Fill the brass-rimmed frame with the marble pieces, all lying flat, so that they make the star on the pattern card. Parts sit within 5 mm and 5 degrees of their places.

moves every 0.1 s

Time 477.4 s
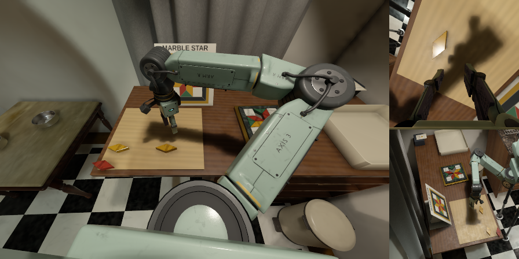C552 R472602333501600500450500587045e558544309

R449500487499503501500e460499532
R449499486500504501500e458505532
R448500486500504501500e454507531
R450501486500503501500
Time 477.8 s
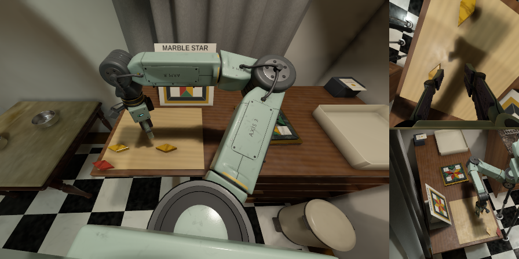C552 R450602327500600500455500589045e539545323

R448500486500503501500
R449500486500504501500e449501518
R451501487500504501500e450510517
R456505488500503501500e455508512
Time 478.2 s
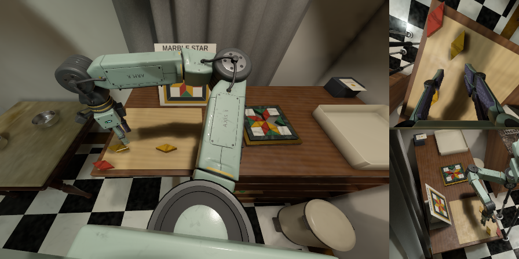C552 R428602321500600500460500592045e517546331

R464509490500502500500e463504507
R477511494501502500500e477503504
R490512498501501501500
R498510499
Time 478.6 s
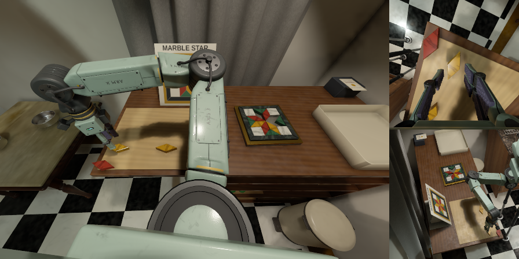C552 R417606318501600500462500593045e506547333

R500507500
hold
hold
hold
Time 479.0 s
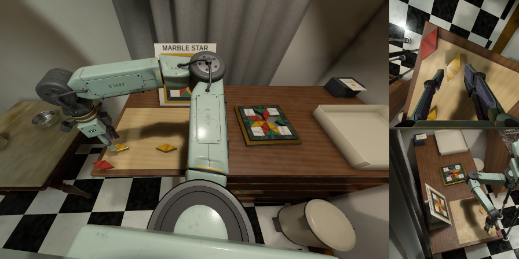C552 R417608318500600500462500593045e506548333

R501508500
R501515500
R501517500
R500514500500499500500
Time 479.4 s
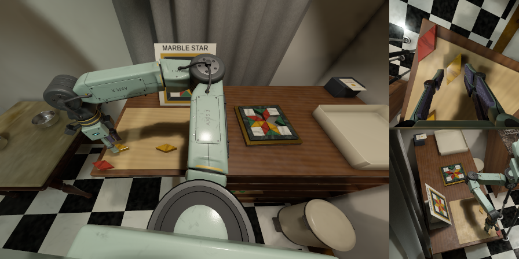C552 R417613318500600500462500593045e506550334

R500510499
R500505500
hold
R500500500
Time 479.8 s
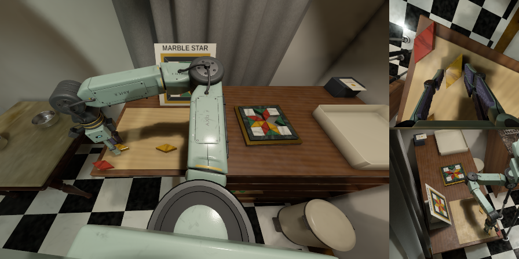C552 R417616318500600500461500592045e506552334

R500500500500500500460
R500500500500500500460
R500500500500500500460
R500500500500500500460
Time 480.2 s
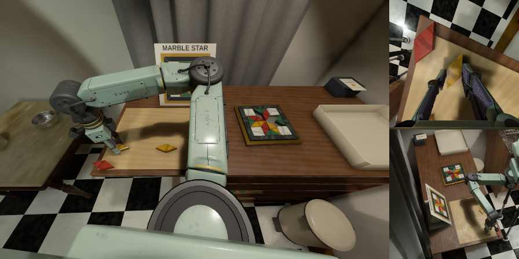C552 R417616318500600500461500592034e506552334

hold
hold
R500499500
R500494500
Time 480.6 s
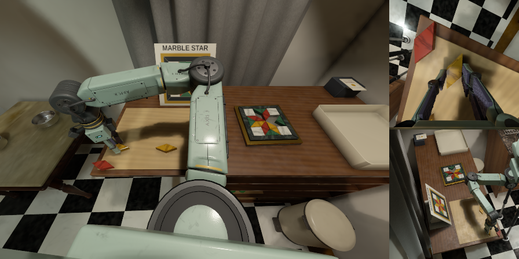C552 R417616318500600500461500592034e506552334

R500488500
R500485500
R500485500
R500488500
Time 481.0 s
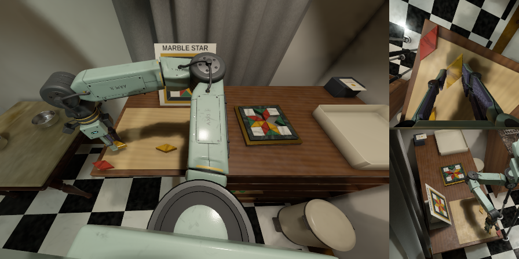C552 R417609318500600500461500592034e506549333

R500493500
R500497500
hold
hold
hold
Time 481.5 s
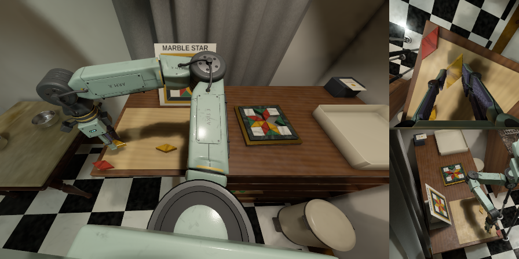C552 R417608318500600500461500592034e506548333

R506491502500502500500
R515483504500505500500
R529483508500507500500
R540488511500508500500
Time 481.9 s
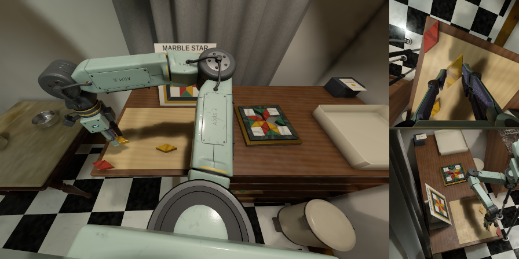C552 R424603320500600500467500594034e513546331

R547493514499510500500
R549497514499510500500
R552500515500510499500
R552500515500510499500
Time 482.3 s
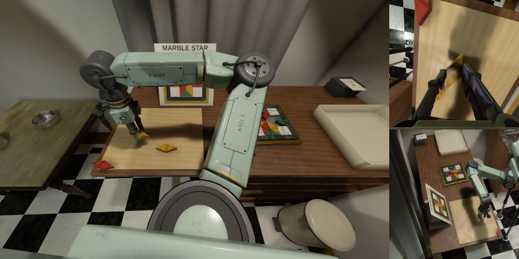C552 R445601326499600500481500598034e535546325

R552500515500510499500
R551500515500510499500
R550500514500510499500
R550500515500510500500
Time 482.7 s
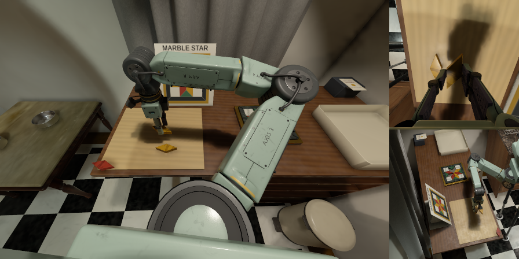C552 R467601332500600500496500600034e555549313

R552500515500510500500
R552500515500510499500
R551500515500510499500
R551500515500510499500
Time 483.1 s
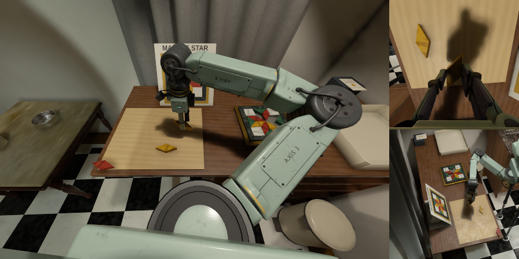C552 R489601339499600500511500599034e570553299

R552500515500510499500
R551500515500510499500
R550499514500510500500
R551499515500510500500e513493470
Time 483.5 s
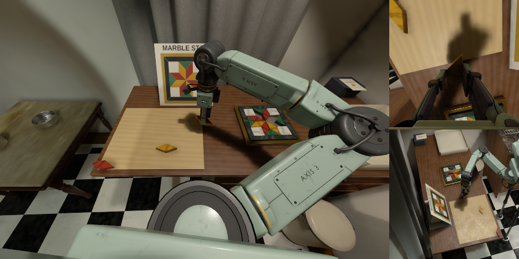C552 R511601345499600500526500597034e579556286

R551500515500510499500e509488473
R550500514500510499500
R551500515500510499500
R552500515500510500500
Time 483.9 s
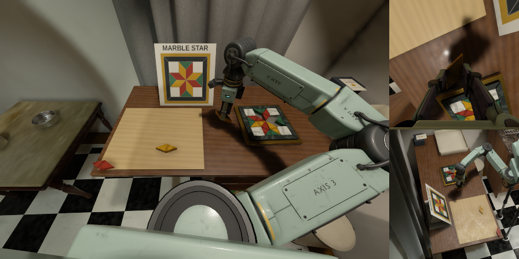C552 R534601351499600499540501591034e582554277

R551499515501510499500
R551499515501510499500
R550500514500510499500
R550500515500510499500
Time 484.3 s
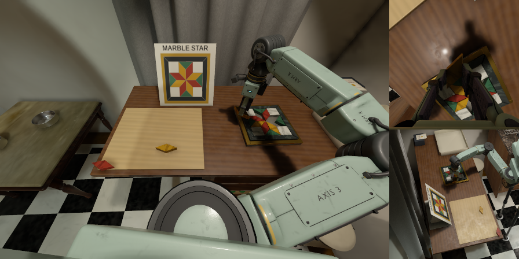C552 R556601358500600500554501584034e584555273

R550501515500510500500
R546503514501509500500
R538507512501508499500
R528511509500506499500
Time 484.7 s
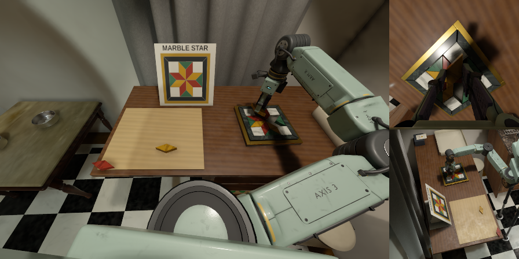C552 R576603363499600500565501576034e584557275

R515513505500503499500
R504512502
R499509500
R499504500
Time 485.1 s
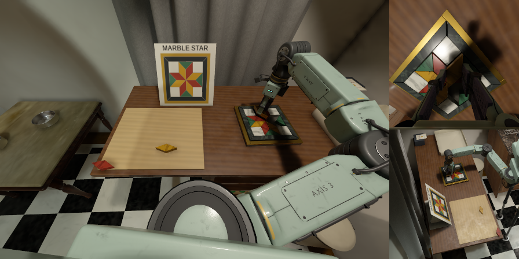C552 R580608365500600500567500574034e584559275

R500502500
hold
hold
hold
R500501500
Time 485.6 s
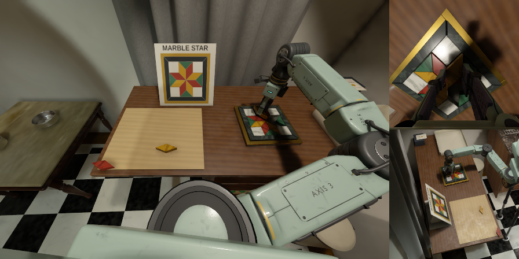C552 R580608365500600500567500574034e584559275

R500504500
R500506499
R500507499
R500506500
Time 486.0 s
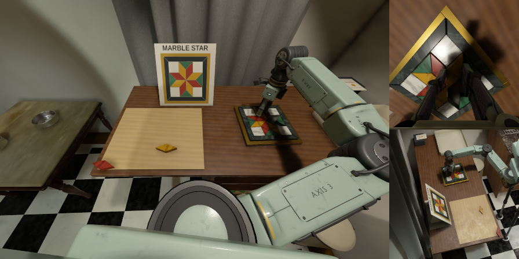C552 R580611364500600500567500574034e585560275

R500506501
R499505501
R499503500
hold
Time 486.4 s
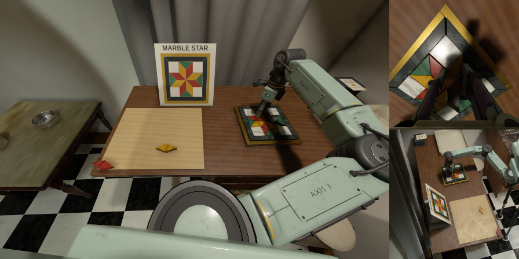C552 R580613365500600500567500574034e585561275

hold
hold
R500500500500500500514
R500500500500500500506
hold
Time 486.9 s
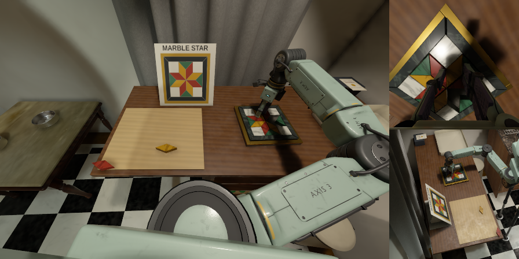C552 R580613365500600500567500574040e585561275

hold
R499494499500500500505
R495484498
R485477494
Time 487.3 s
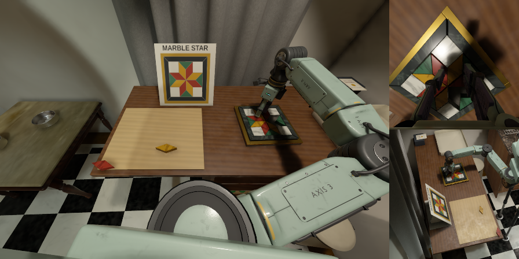C552 R579610364500600500567500574044e584560275

R470476489500499500500
R459482484500498500500
R452490482500498500500
R450496481
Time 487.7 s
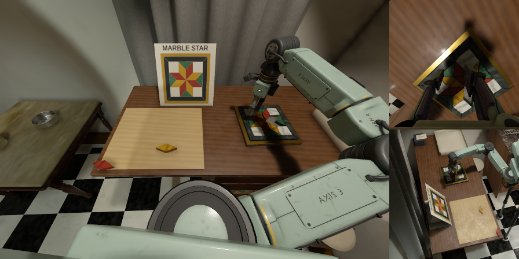C552 R563602358500600501565499576045e584555271

R449499481500499501500
R449500480499498501500
R450500480
R448500480500499501500
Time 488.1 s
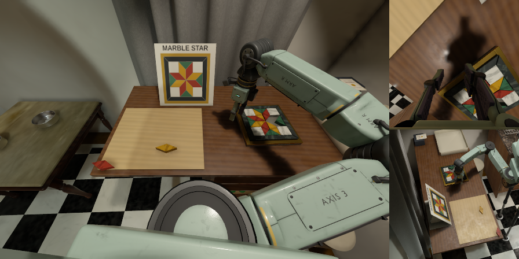C552 R541602349500600500564500577045e584552271

R449500481500499501500
R449500481499498501500
R449500481
R449501481500498501500
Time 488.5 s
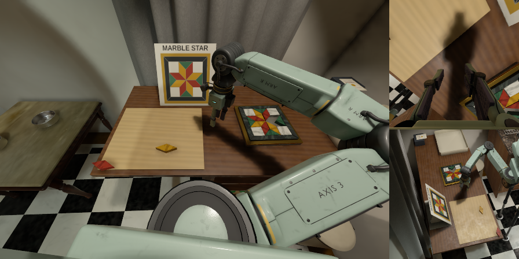C552 R519602341500600500562500578045e581549276

R448500480e488493523
R448500480e485493527
R449500481499499500500e482489529
R449500480499498501500e478491532
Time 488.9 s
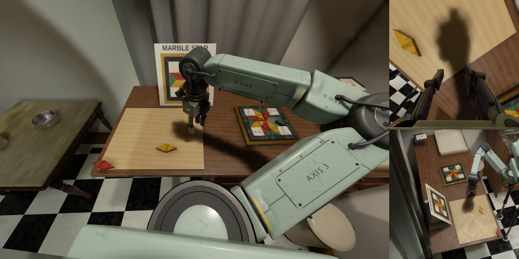C552 R497602333501600500561499579045e574544287

R449500481500498501500e477502538
R450500481500498501500e473503539
R449500481e468505542
R449500481500499501500e463505542
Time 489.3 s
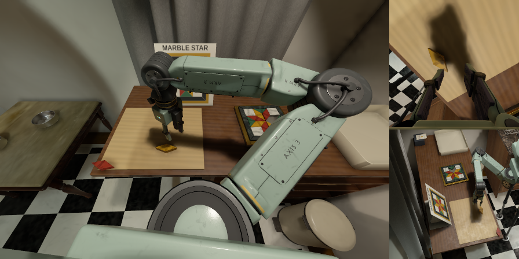C552 R475602324501600500559499581045e562544304

R449500481500498501500e460498537
R449500481e454500536
R449500480500499500500e450504536
R450501481500498501500e448500529
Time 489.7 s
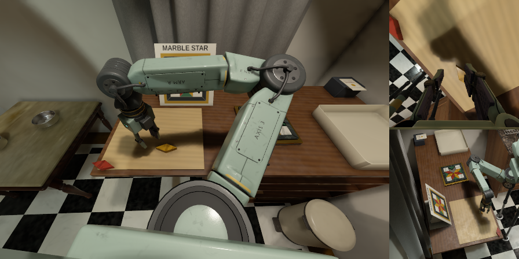C552 R453602316501600500557499582045e542544321

R449500481e447496523
R449499480500499501500e443506524
R449500480499498500500e441507520
R449501481e443500512
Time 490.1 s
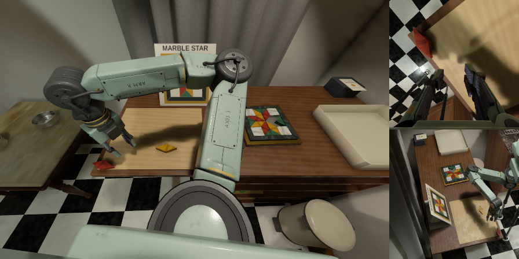C552 R431602307501600500555500584045e517545330

R450501481500499501500e445496505
R457503483501499501500
R465508487500498501500
R475511491
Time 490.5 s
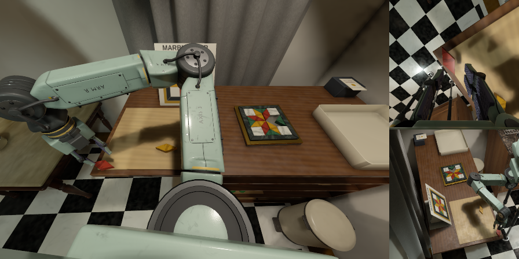C552 R412603300501600500553500585045e496544332

R488513496
R498510500
R501506501
R500503501
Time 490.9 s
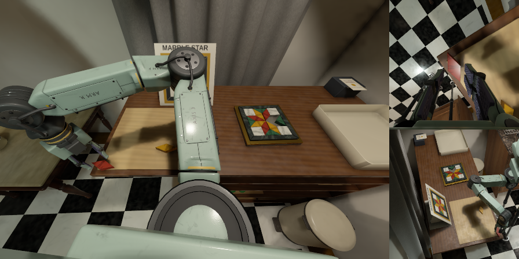C552 R409608299500600500553500585045e493545332

R500502500
hold
hold
hold
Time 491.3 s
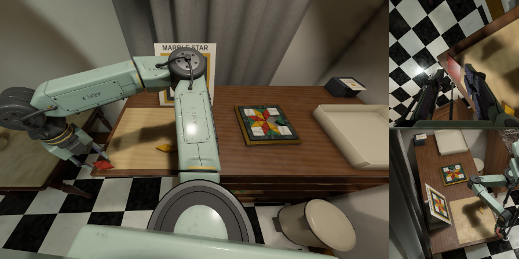C552 R409608299500600500553500585045e493546332

R500507500
R501514499
R501516499
R500513500
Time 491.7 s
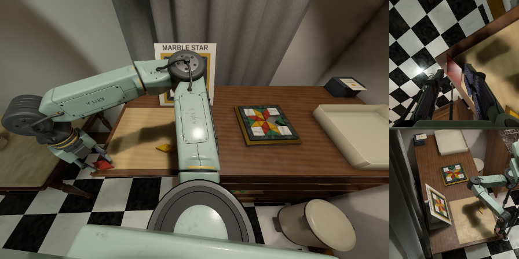C552 R409614299500600500553500585045e492547333

R500509500
R500505500
hold
hold
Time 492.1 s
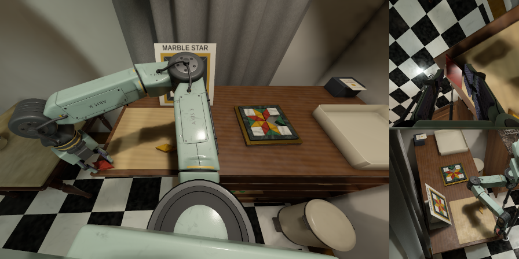C552 R409615299500600500553500585045e492549333

R500500500500500500460
R500500500500500500460
R500500500500500500460
R500500500500500500462
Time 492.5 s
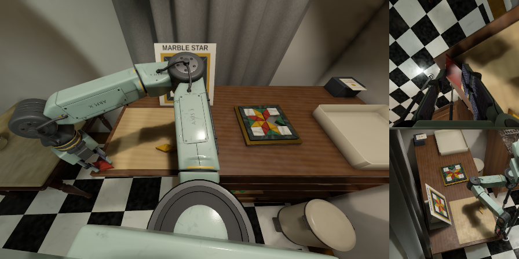C552 R409615299500600500553500585034e492549333

hold
hold
R500499500
R500494500
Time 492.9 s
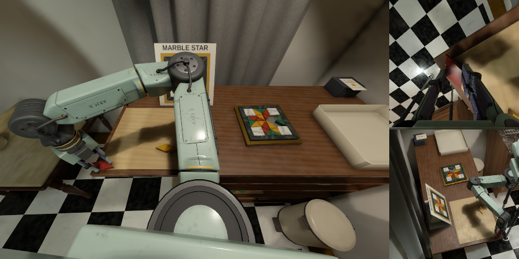C552 R409615299500600500553500585034e492549333

R500489500
R500485500
R500485500
R500488500
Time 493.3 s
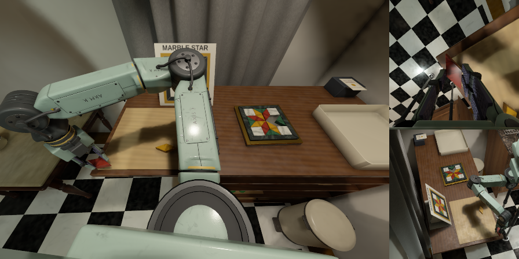C552 R409609299500600500553500585034e493546332

R500493500
R500497500
hold
hold
R506491502
